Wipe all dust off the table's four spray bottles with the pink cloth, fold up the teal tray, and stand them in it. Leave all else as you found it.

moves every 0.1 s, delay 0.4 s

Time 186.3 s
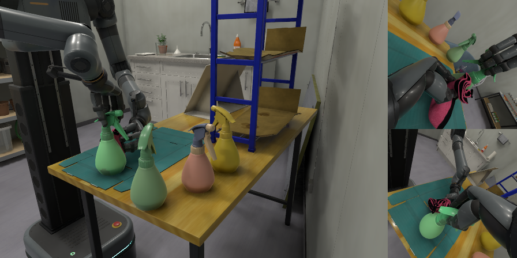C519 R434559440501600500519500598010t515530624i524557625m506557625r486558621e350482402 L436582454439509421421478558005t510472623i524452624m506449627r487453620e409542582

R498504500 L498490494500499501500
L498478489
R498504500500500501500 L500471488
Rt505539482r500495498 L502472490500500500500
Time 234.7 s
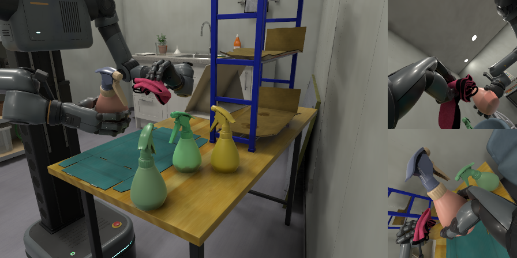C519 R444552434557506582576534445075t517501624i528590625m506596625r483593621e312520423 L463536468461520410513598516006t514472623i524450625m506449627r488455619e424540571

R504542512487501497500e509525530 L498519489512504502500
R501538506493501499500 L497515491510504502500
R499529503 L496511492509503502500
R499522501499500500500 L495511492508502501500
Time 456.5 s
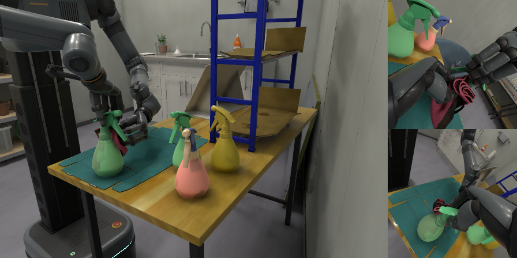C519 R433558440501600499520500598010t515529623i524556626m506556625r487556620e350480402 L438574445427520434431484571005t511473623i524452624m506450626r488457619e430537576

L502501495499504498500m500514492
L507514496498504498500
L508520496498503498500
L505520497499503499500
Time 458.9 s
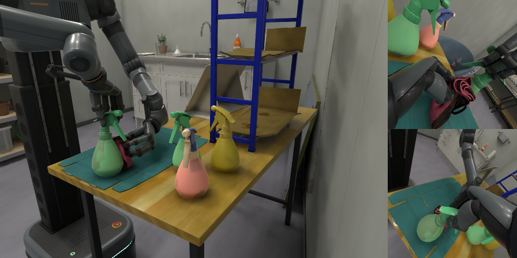C519 R433558440500600499520500598010t516529623i524556626m506556625r487556621e350480402 L442583446424522439436487575006t511473623i524452624m506450626r488456619e429539570

R500497500500504500500 L514499510
R500496500500513500500e490491497 L515500511
R499497499500524500500t505539483i498475488m500487493e483488496 L513501511
R499499498500536500500 L512501511
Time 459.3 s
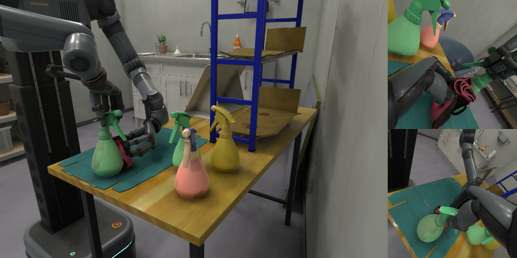C519 R433558440500600500520500598011t516529623i524556626m506556625r487556621e350480402 L444583448424522439436487575007t511475623i523453624m506450626r488455620e429538571

R498500499500541500500 L510502509
R498499500500539500500 L507503506
R499499501500535499500e477504500 L505504505499501500500t507479495
R499500502500535499500e471527503 L503505503t507477494i499510495m500509495
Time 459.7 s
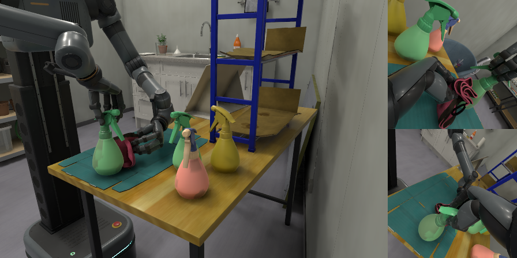C519 R433557439499600499552501585010t515529623i524556626m506556625r487556621e343476400 L450583452424522439436487575007t511475623i523453624m506450626r488455620e430537573

R498501502500537500500e470546508 L501504501t507479495i499509496m500508496
R498500499500536499500 L499503499
R499499498499531499500 L497503498t507481495
R500501499499522499500 L493503494t507479494i499511495m500509495
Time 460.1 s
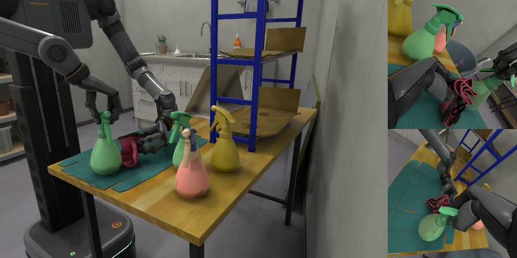C519 R433557440499600500589501545010t515529623i524556626m506556625r487556621e332478400 L452585455423521439436488576007t511474623i523453624m506450626r488455620e430538572

R501506500 L487504489t507475493i499513494m500510495
R500507500499503500500 L483504487t508472491i499515493m500511494r500501500
R499506499 L483504488t508469489i499517492m500512493
L488503491
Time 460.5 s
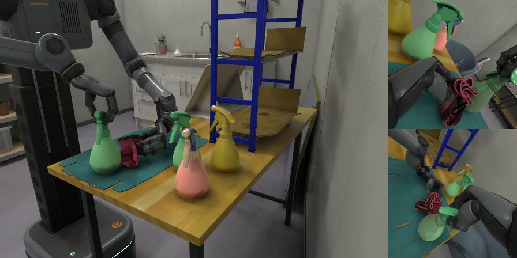C519 R432557439500600501600500502010t515529623i524556626m506556625r487556621e326492403 L451586453423521439436488576007t511474623i524452624m506450626r488455620e429538571

L495502496t508473491i499514493m500510494
Lt507480495i499509496m500508496r500499500
Lt507479494i499510495
Lt507481496i499510496
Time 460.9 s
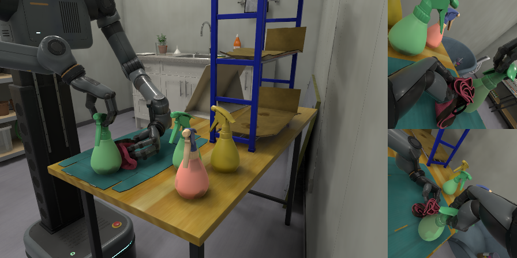C519 R432559439501600500600499499010t515529623i524555626m506556625r487556621e325494404 L445587448423521439436488576006t511474623i523453624m506450626r488456620e427539568

Lt507481495
hold
L501501498500501500500
L502503495499503499500
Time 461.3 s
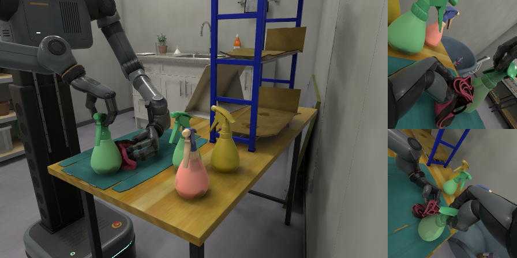C519 R432559439501600500600499499010t515529623i524555626m506556625r487556621e325494404 L444588448423521439436488576007t512474623i524451624m506449626r488455619e427539568

L502499493499504498500t507479494i499510495
L498485493
L494473494t507475493i499513494m500510495
Rt507539484m500487494 L488466493t508472491i499515493m500511494
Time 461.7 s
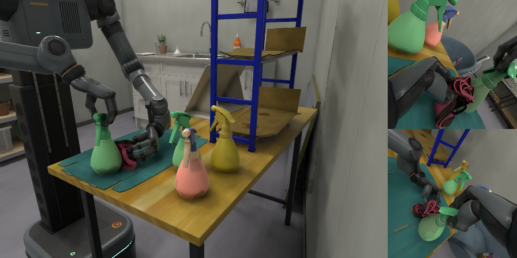C519 R432559439501600500600499499010t515529623i524555626m506556625r487556621e325494404 L445588448423521440437488577007t511474623i524452624m506450626r488455619e427539567

L487466494t508469489i499517492m500512493r500501500
L489466495500498501500t509466487i498519491m500513493
L491475497501497502500t509463485i498521489m500514492r500502499
Rt507540483i498475489m500487494 L496496501501496503500
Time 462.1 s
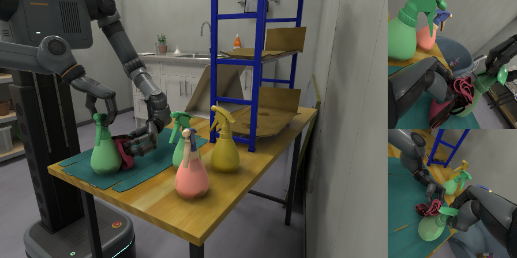C519 R432559439501600500600499499010t514528624i524555626m506556625r487556621e326494404 L443578445421523442439490579006t511474623i524452624m506450626r488455619e430538569

L498506503500495504500
L496497502500494504500
L495494501501495503500
L499509503500496502500
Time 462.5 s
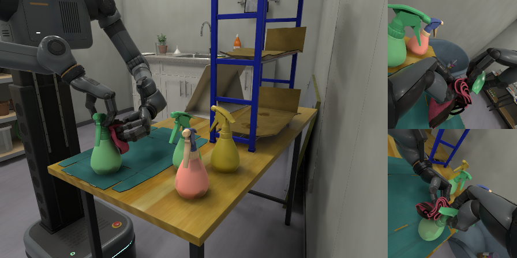C519 R432559439501600500600499499011t514528624i524555626m506555625r487556621e325494404 L439569445423522440437487576005t511473623i523453624m506450626r488456619e432536575

L503527506
L507536509500499501500
L506536508
L504536506
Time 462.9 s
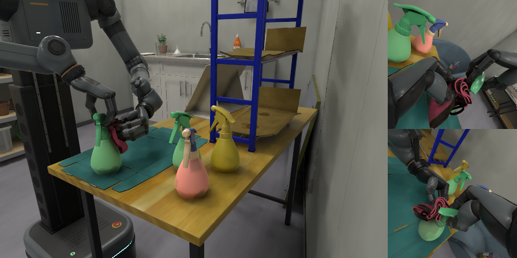C519 R432559439501600500600499499010t514528624i524554626m506555626r487556621e325494404 L439570446427519435432484572005t511473623i523453624m506450626r488456619e429537577

L501529505500499501500
R500505500 L495516505501496503500
L490507505501493504500
L489503506500492504500
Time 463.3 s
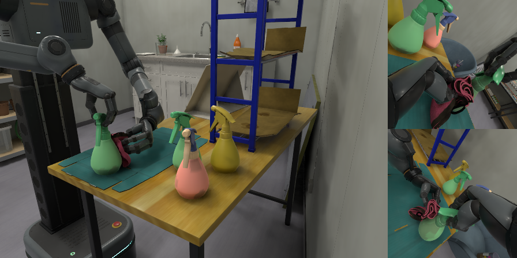C519 R432558439501600500600499499010t514528624i524554626m506555626r487556621e325494404 L442585449427518434432484571005t511473623i523453624m506450626r488456619e424540573

L489497504499494504500
L492484498500497502500
L495472492
Rt508542482m500486493 L496465486
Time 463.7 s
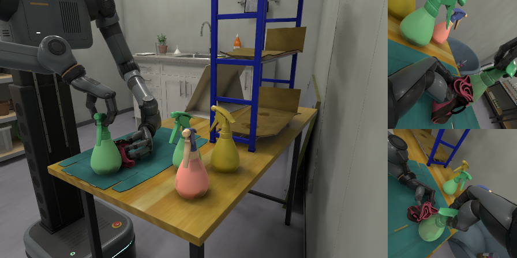C519 R432558439501600500600499499010t514527624i524554626m506555626r487557621e326494404 L440589452432515428427481565005t511473623i523453624m506450626r488456619e419541576

L496465486
L497464487
L498473491
L498494498499497502500
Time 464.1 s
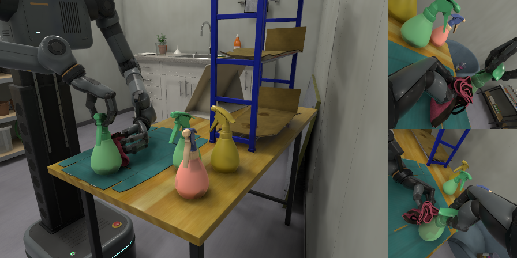C519 R432558439501600500600499499010t513527624i524553626m506555626r487557621e326494404 L437579450434515427425479563005t511473623i523453624m506450626r488456619e423539581

L498506502498495503500
L496497500498495503500
L496493499498496503500
L496508503498495503500
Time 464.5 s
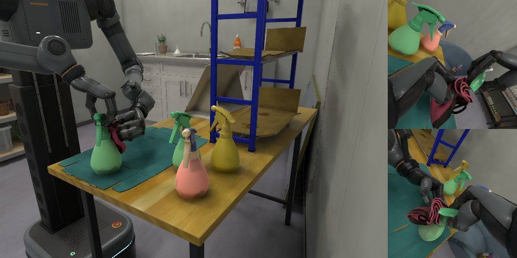C519 R432559439501600500600499499010t513527624i524554626m506555626r487557621e326494404 L437570447434514426425479562005t511473623i523453624m506450626r488456619e422539582

L495526508498495502500
L496536513
L497538512500498501500
L497536506500499501500
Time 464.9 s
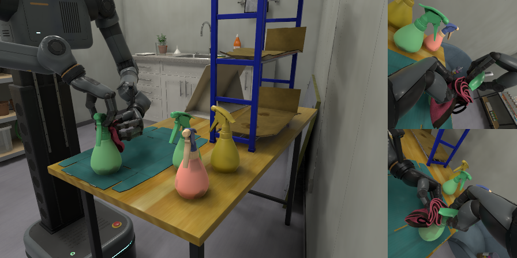C519 R432558439501600500600499499010t513527624i524554626m506555626r487557621e326494404 L436569448438510422422477559005t511473623i523453624m506450626r488456619e418540582

L497529503501502500500
L504513498502505497500
L510503495502506497500
L508501496501504498500
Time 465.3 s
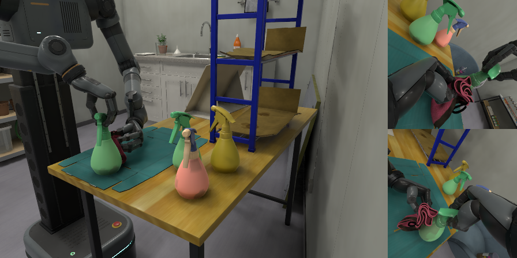C519 R433558439501600499600499499010t513527624i524553626m506555626r487557621e325494404 L434584453442507419420476555005t511473623i524453624m506450626r488457619e419539584

L504501497
hold
hold
hold
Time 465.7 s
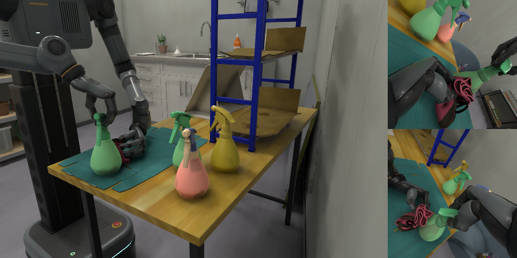C519 R432558439501600499600499499010t513527624i524553626m506555626r487557621e326494404 L436588453437511423423477560005t511473623i523453624m506450626r488457618e416541580

R500504500 L502500499
R500501501 L506499504
R499498500501501501500 L511498510
R500496500500509500500 L513498513
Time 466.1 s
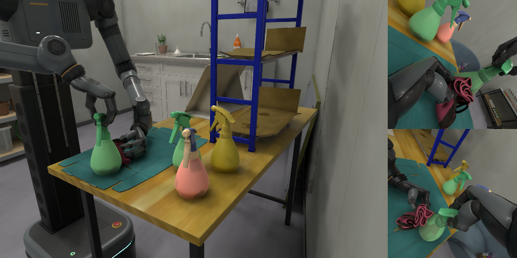C519 R432558439501600499600499499010t513527624i524553626m506555626r487557621e326494404 L436589453436511424424478561005t511473623i523453624m506450626r488457618e416541579

R500496500500519500500 L512498514t509469489i499517492m500512493r500499500
R499498502500531501500 L510498514t508477494i499512495m500510495r500499501
R498499501499540501500 L510498512t507482496i499510496m500508496r500498501
R499500501499544500500 L506498508500499500500
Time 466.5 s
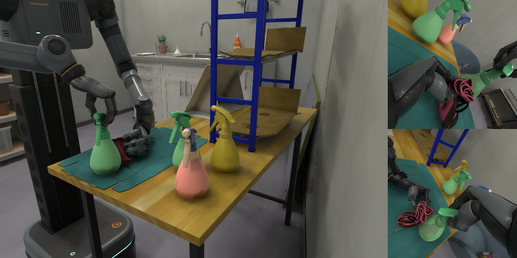C519 R432558439500600500600500497010t513528624i524554626m506555626r487557621e325493404 L439588456436511424423478560005t511473623i523453624m506450626r488457619e417541581

R499500501499545500500e528534519 L502498503
R499500502499545501500 L499499500500499500500
R499500502499543501500 L497499499
R500501502499536501500 L496500497
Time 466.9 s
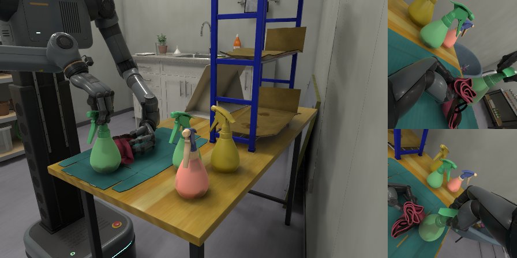C519 R432557439500600500587500450010t513528624i524554626m506555626r487557621e328503408 L443587461437511423423478560007t511474623i523453624m506449626r488455620e417540584

R500501501499526501500e522515517 L495501494
R500504500499514501500 L490502488
R499507500 L486502483
R499507500 L486502483t507479494i499510495m500509495
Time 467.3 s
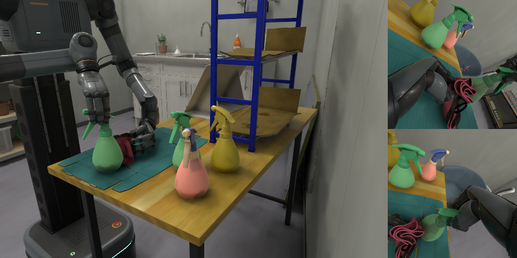C519 R431557440501600501539500408010t513528624i524554626m506555626r487557621e340518417 L443587461438511423423478559007t511474623i523453624m506449626r488454620e416539585

L489502486t508475493i499512495m500510495
R500505501 L493502491t507479494i499511495m500508495
Lt508476493i499513494m500509495
L497500496t508472491i499515493m500511494r500501500
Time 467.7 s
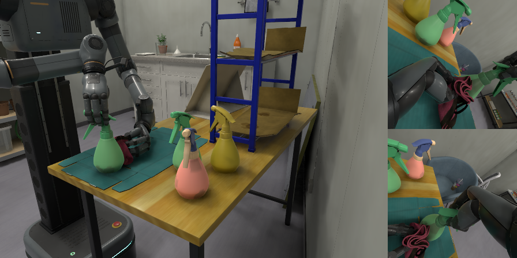C519 R431558440500600499522499402010t513528624i524553626m506555626r486557621e346522422 L438588455438511423422478559006t511474623i524452624m506450626r488455620e416541581

Lt509469489i499517492
Lt509466487i498519490m500513493r500501499
Lt509464486r500502499
L497500497t510463485i498520489
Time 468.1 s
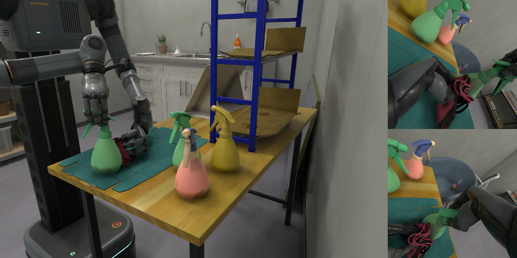C519 R431558440500600498522498402010t513528624i524553626m506555626r486558621e346522422 L437588454438512423422478559006t511474623i524452624m506450626r488455620e415541580

L495502498498502503500r500501500
L493504499497504506500m500514492
L494493497497504505500
L497478493
L500468488
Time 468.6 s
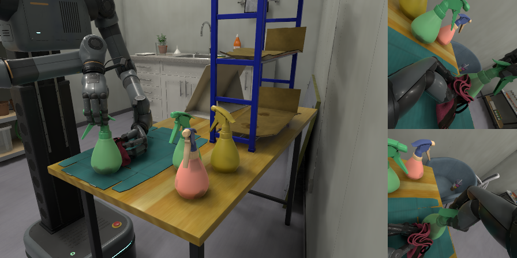C519 R431558440500600498522498402010t513528624i524553626m506555626r486558621e346522422 L437588454438511423423478559005t511473623i524452624m506450626r488456619e415541580

L501465485500501500500
L504464485500502499500
L505466486500503499500
L505484492501504498500
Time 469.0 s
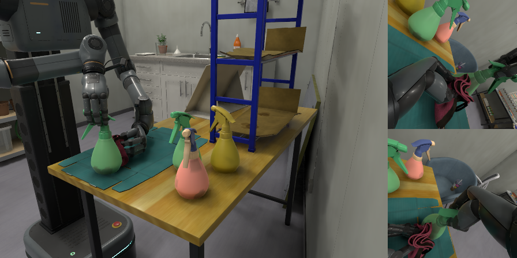C519 R431558439500600498522498402010t513528624i524553626m506556626r486558621e346522422 L436583453434506425426476563005t511473623i524452624m506450626r488456619e418540581

L504504498501505498500t509465486i498519490m500513493
L503503498501505498500t509468488i499518491m500512493
L501490495501504498500t508475493i499513494m500510495r500499500
L502498498t507481496i499510496m500508496r500498501
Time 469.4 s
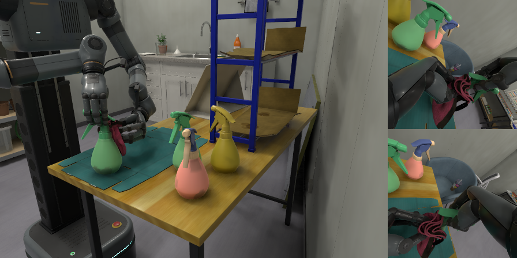C519 R431558439500600498522498402010t513528624i524553626m506555626r487557621e346522422 L437570449432507427428476565005t511473623i524453624m506450626r488456619e428536582

L502519504500501499500
L502533509
L502536512t507477494i499512495m500509495
L500535510t508473492i499514494m500510495r500501500
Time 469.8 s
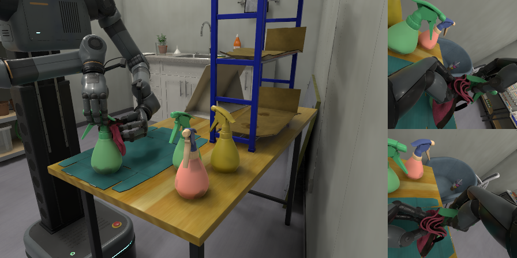C519 R431558439500600498522498402010t513528624i524553626m506555626r487557621e346522422 L438569448428511432432478569006t511473623i524452624m506450626r488456619e432535580

L500533506t508470490i499515493m500511494
L502523501501502499500t509466488i499517492m500512494r500502499
L506510496501505497500t509463486i499518491m500513493
L508502492501507496500t510462485i498519490
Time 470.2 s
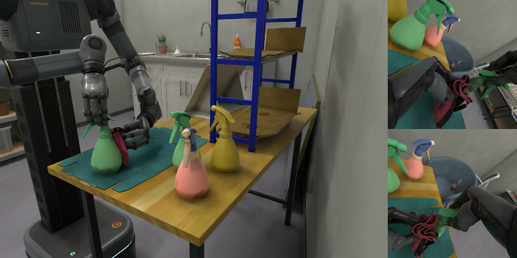C519 R431558440500600498522498402010t513528624i524553626m506555626r487557621e346522422 L439580451427512433432479570006t511474624i523453624m506450626r488455620e426538578

L508499491501506496500t510462484m500513492
L504489490501504498500
L498477490
L494467488
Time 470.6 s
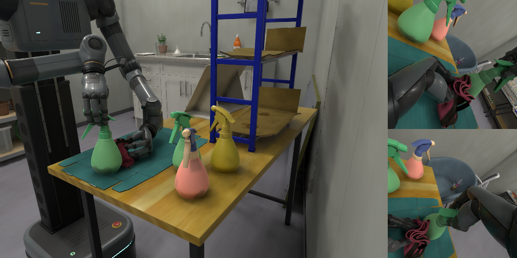C519 R431558440500600498522498402010t513528624i524554626m506555626r487557621e346522422 L440589453425513435434480572005t511474623i523454623m506451626r488457619e424540573

L491465487
L492464488499500500500
L494466490
L498483493499502499500
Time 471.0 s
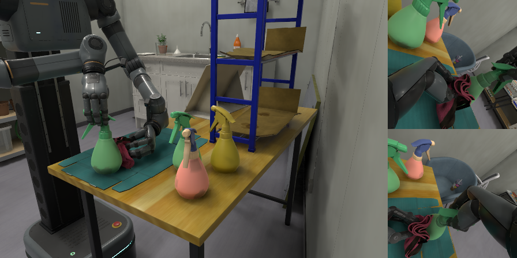C519 R431558440500600498522498402010t513528624i524553626m506555626r487557621e346522422 L441584450422517440438481576005t511474623i523453624m506451626r488457619e429538572

L503503496499504498500
L503502496499505497500
L501490494499506497500
L502498496500505497500
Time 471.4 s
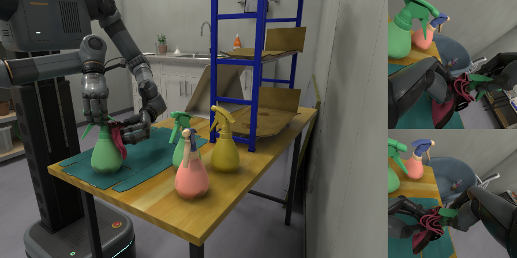C519 R431558439500600498522498402010t513528624i524553626m506555626r487557621e346522422 L439570446422517440438481576005t511474623i523454624m506450626r488457619e433535575

L505518500
L509532504t509464486i499518490m500513493
L510536507t508470490i499514493m500511494r500499500
L508536506t508467488i499517491
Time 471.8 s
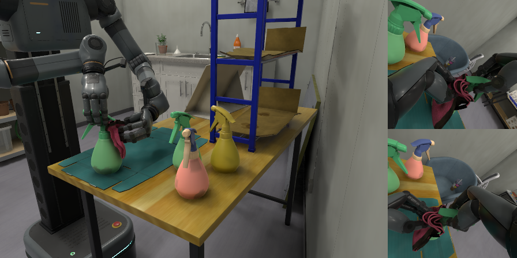C519 R431558439500600498521498402010t513528624i524554626m506555626r487557621e346522422 L439568444418520447444485581005t511474623i523454624m506450626r488457619e436534571

L505534504500500500500t509464486i498519490m500513493r500501500
L500521505500498501500t509463485i498520490r500501500
L494508507501495503500m500513492
L494502506501495503500
